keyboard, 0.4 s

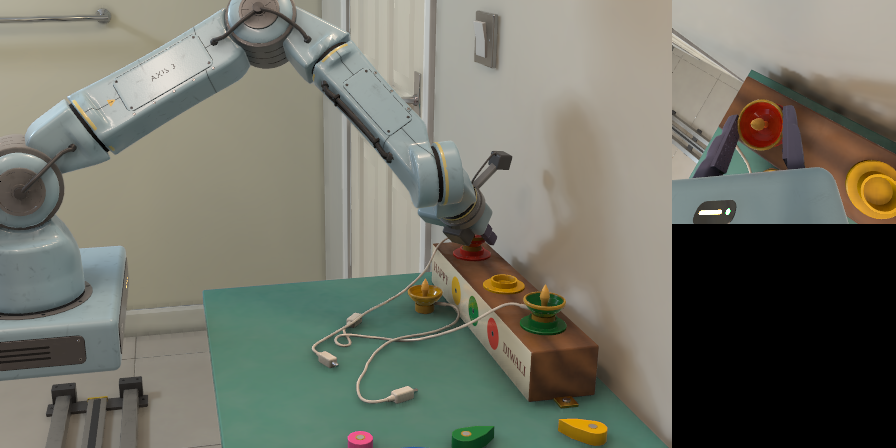R 223 431 1274, 49 66 58, 76 1 -65, 49. Camera 533, 0 31 95, 100 1 0

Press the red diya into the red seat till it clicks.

> z13
